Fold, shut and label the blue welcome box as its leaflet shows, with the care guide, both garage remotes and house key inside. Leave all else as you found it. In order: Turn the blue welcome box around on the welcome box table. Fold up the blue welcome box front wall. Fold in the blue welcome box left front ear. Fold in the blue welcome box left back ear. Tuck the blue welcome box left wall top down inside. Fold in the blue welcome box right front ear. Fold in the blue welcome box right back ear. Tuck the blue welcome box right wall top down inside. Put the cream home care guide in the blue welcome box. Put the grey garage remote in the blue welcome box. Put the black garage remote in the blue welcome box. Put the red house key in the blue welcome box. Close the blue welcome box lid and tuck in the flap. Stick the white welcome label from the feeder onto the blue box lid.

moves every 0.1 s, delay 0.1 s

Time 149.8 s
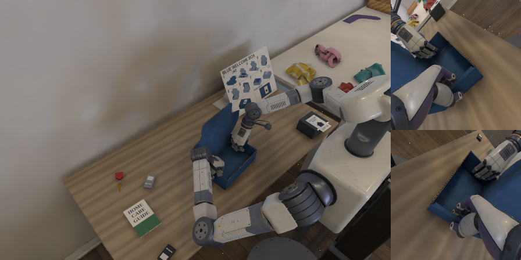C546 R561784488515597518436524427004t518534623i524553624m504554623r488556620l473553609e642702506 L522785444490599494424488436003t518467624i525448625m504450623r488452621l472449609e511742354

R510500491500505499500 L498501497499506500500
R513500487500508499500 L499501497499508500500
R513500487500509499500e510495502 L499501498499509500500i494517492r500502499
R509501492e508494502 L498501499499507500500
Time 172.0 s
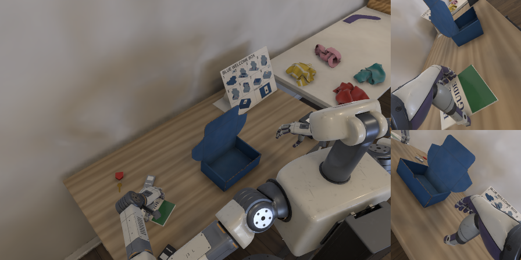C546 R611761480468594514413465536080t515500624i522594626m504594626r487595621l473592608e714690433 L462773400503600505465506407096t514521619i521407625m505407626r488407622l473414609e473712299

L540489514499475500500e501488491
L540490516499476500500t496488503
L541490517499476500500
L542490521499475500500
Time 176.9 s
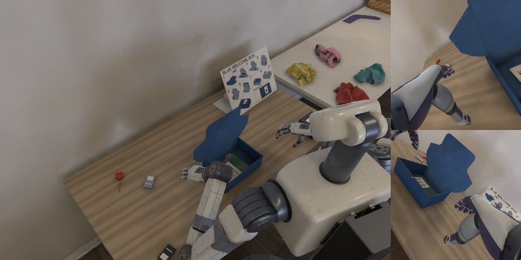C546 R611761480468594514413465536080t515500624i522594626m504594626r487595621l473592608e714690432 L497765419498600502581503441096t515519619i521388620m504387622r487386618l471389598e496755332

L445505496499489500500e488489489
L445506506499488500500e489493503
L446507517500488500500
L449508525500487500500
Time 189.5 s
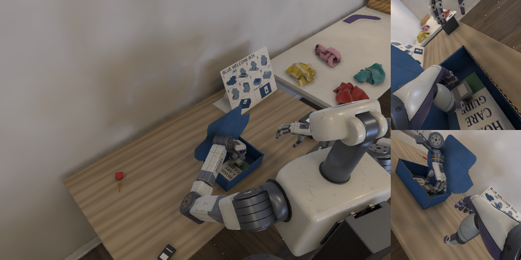C546 R611761480468594513413466536080t515500624i522594626m504594626r487595621l473592608e714690432 L553780470503600502425503434042t517490624i521433626m504433626r488434622l472383593e499747382

L496454483500502500500t499520500i500473500m500476500r500475500l498492491
L485464471500505500500t499515500i500475499r500478500
L475479461499509500500t499505500i500485499m500483499r500485499
L468492454499512500500t500495500r500492499e471494464
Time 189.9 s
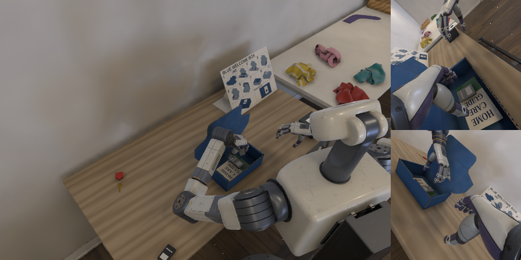C546 R611761480468594513413465536080t515500624i522594626m504594626r487595621l473592608e714690433 L548766459502600502420503440084t515507624i521406625m504410626r488408622l470376585e490743377

L466498453499514500500e472493459
L466501452499514500500t500497500m500498500r500498500l500501501
L466501452499514500500l501503504
L467501452499514500500i500501500l502505506
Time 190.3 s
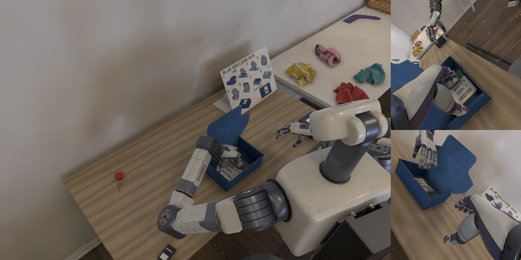C546 R611761480468594514413465536080t515500624i522594626m504594626r487595621l473592608e714690433 L535765441502600502411503454081t515501624i521405625m504405625r488404622l470377586e481741364

L466502452499515500500l501506506
L465503453499515500500l501508507
L465504453499515500500l500507506
L465504453499516500500l499505504
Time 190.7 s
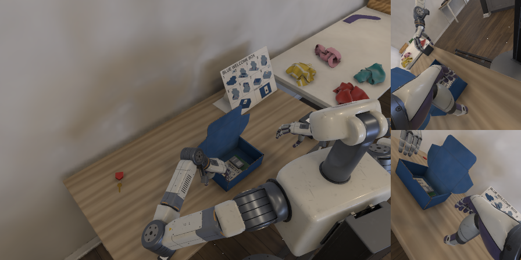C546 R611761480468594514413465536080t515500624i522594626m504594626r487595621l473592608e714690433 L519765419502600501403502476081t515501625i521405625m504405625r488404622l472389598e468729341

L465505453499516500500l500506505
L465506454500516500500l500506504
L465507453500517500500l500507504
L465507453499517500500l500506503
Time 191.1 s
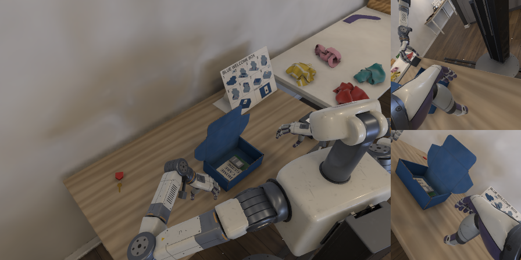C546 R611761480468594514413465536080t515500624i522594626m504594626r487595621l473592608e714690433 L505767400502600501400502500081t515501625i521405625m504405625r488404622l472397603e463714325

L465507453499517500500l500506503
L464506454499517500500l500504502
L465506454499517500500l500504502
L466506454500517500500
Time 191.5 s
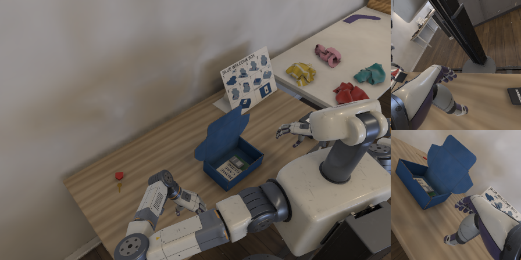C546 R611761480468594514413465536080t515500624i522594626m504594626r487595621l473592608e714690433 L490770380502600499403502524081t515501625i521405625m504405625r488404622l472403606e459691317

L466506454500516500500
L465506455500516501500
L467508457500516501500
L474518466500513500500
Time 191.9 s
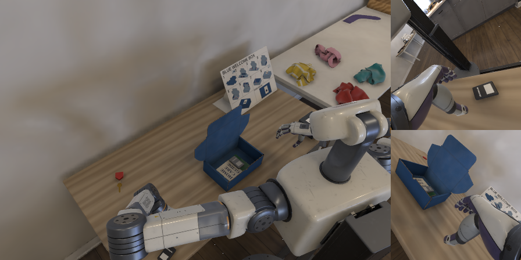C546 R611761480468594513413465536080t515500624i522594626m504594626r487595621l473592608e714690433 L476773361501600500411502546081t515501625i521405625m504405625r488404622l472405607e458668320

L484527477499508500500
L492522488499504500500
L497509496
L500501500
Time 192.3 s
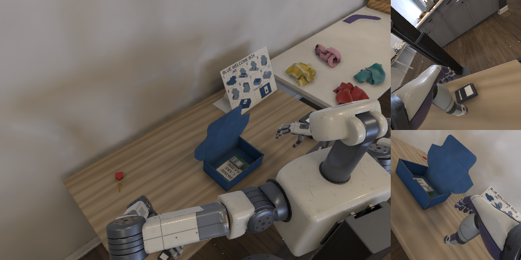C546 R611761480468594514413466536080t515500624i522594626m504594626r487595621l473592608e714690433 L471781355502600499415502553081t515501625i521405625m504405625r488404622l472405607e458673319

hold
hold
hold
L500513500500504500500t500496500i500505500m500505500r500505500l500510502
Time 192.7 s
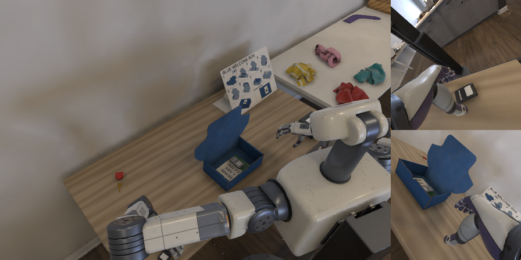C546 R611761480468594514413466536080t515500624i522594626m504594626r487595621l473592608e714690433 L471781355502600499415502553081t515501625i521405625m504405625r488404622l472405607e458673319

L501524500500507500500l500512502
L502524500t500496500i500505500r500505500l500511502
L500516500t500496500i500505500m500505500r500505500l500507501
L500509501t500496500i500505500m500505500r500505500l500507500
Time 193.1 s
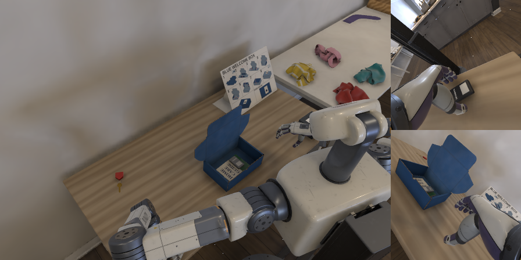C546 R611761480468594514413466536080t515500624i522594626m504594626r487595621l473592608e714690433 L471789355502600499418502558070t515496625i521412625m504411626r488410622l472418609e459686316

L500505501t500496500i500505500m500505500r500505500l500505500
Lt500496500i500505500m500505500r500505500l500505500
L500501500t500496500i500505500m500505500r500505500l500506500
Lt500496500i500505500m500505500r500505500
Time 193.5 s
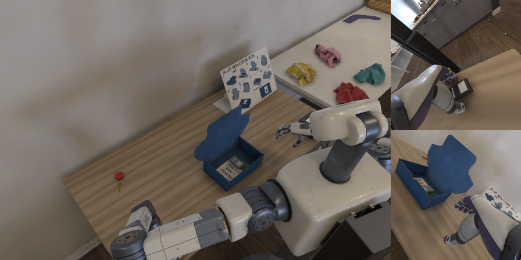C546 R611761480468594514413466536080t515500624i522594626m504594626r487595621l473592608e714690433 L471791355501600499418502558060t515492625i521418625m504417626r488417622l472425609e459688316

Lt500496500i500505500m500505500r500505500l500505500
Lt500495500i500505500m500505500r500505500l500505500
Lt500495500i500505500m500505500r500505500l500505500
Lt500495500i500505500m500505500r500505500l500505500
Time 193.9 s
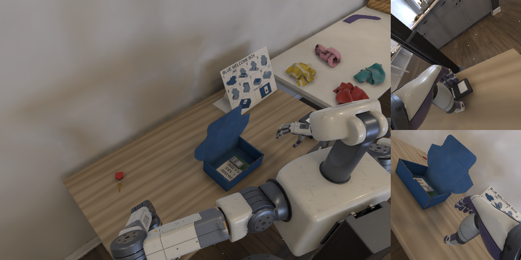C546 R611761480468594514413466536080t515500624i522594626m504594626r487595621l473592608e714690433 L471791355501600499418502558050t515489625i521424625m504423626r488423622l472432609e459688316

Lt500494500i500505500m500505500r500505500l500505500
Lt500494500i500505500m500505500r500505500l500505500
Lt500494500i500505500m500506500r500505500l500505500
Lt500494500i500505500m500506500r500505500l500505500
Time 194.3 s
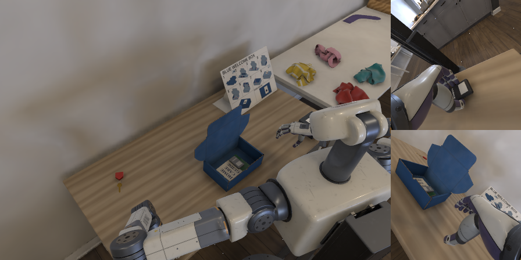C546 R611761480468594514413466536080t515500624i522594626m504594626r487595621l473592608e714690433 L471791355501600499418502558040t515485625i521430626m504429626r488429622l472438609e459688316

Lt500498500i500501500m500506500r500505500l500505500
Lt500492499i500503499m500501499r500506500l500495500
Lt501484497i500506498m500502498r500502499
Lt501478496i500508498m500503498r500503499
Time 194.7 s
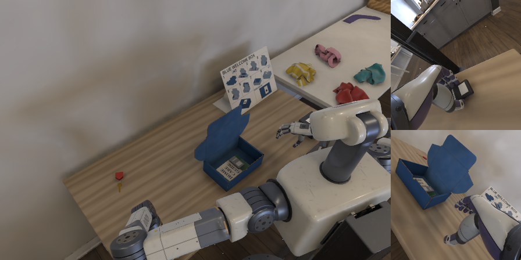C546 R611761480468594514413466536080t515500624i522594626m504594626r487595621l473592608e714690433 L471791355501600499418502558038t516485625i521432625m504431625r488433622l472437609e459688316

L500492500
L501476501i499510498m500506499r500503499l500501500
L506466508500497500500l500501500
L515468520500491500500t500481496m500506498
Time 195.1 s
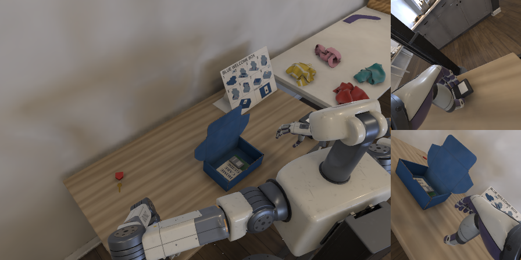C546 R611761480468594514413466536080t515500624i522594626m504594626r487595621l473592608e714690433 L472783356501600499418502557037t516483624i521431625m504431626r487432622l472435609e458678318

L524476532500486500500i500511497
L529485539500483499500
L531490542500482499500
L531492543500481500500
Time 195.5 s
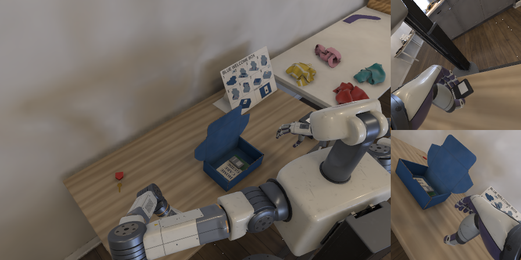C546 R611761480468594514413466536080t515500624i522594626m504594626r487595621l473592608e714690433 L484775371502600499407502537037t516483624i521432625m504432625r487432622l473435609e458684317

L533491544500481500500t499480497i500510498
L533491543500481499500
L533491544501481499500
L532491544501481500500
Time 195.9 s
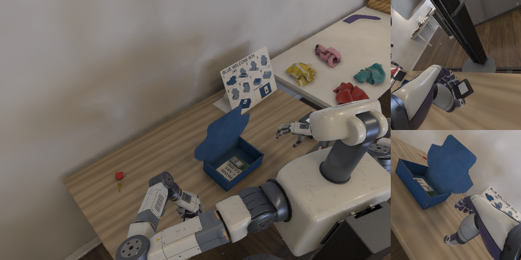C546 R611761480468594514413466536080t515500624i522594626m504594626r487595621l473592608e714690433 L497771390502600499401502510037t516483625i521431626m504432625r487432622l473435609e461705319

L532492543500481500500
L533491543500481500500
L532491543500481500500
L531492543501481500500
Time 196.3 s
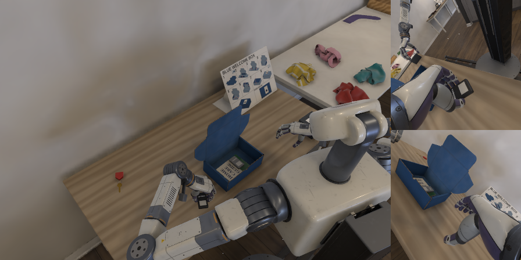C546 R611761480468594514413466536080t515500624i522594626m504594626r487595621l473592608e714690433 L511768408502600500402502482037t516483625i521431626m504432625r487432622l473435609e465721329

L531493544501482499500t498480496
L530494545501484499500
L528496546500485500500
L527498547500486500500
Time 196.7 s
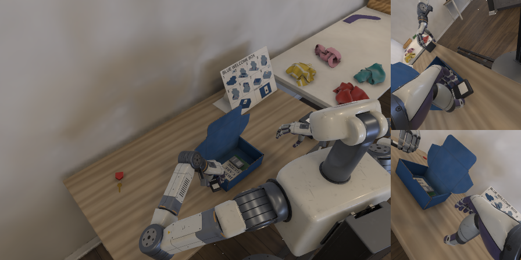C546 R611761480468594514413466536080t515500624i522594626m504594626r487595621l473592608e714690433 L524765427503600500409502459037t515483625i521432626m504431625r487432622l473435609e471733345

L526499549500487500500
L525500548501488500500
L524500548501488500500
L524501548501488500500
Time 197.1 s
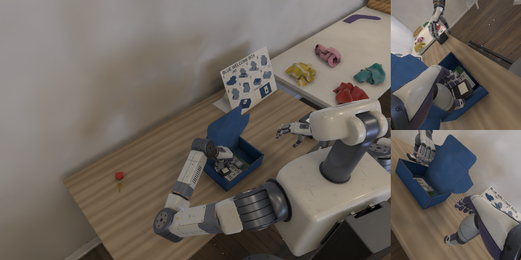C546 R611761480468594514413466536080t515500624i522594626m504594626r487595621l473592608e714690433 L534765447503600501418503444037t515483625i521432626m504431625r487432622l473435609e480740364

L521509542501490500500
L515523529500493500500
L508533516500496500500
L503537506
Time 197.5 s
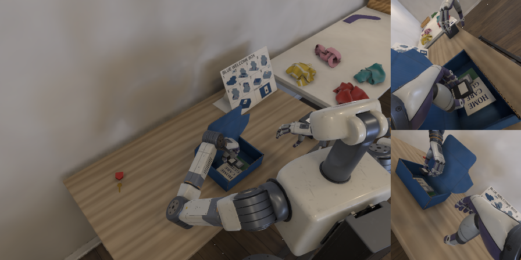C546 R611761481468594513413466536080t515500624i522594626m504594626r487595621l473592608e714690433 L542772461503600501424503435037t515483625i521432626m504431625r487431622l473435609e489744374

L500536500
L499531499
L499524499
L499516500
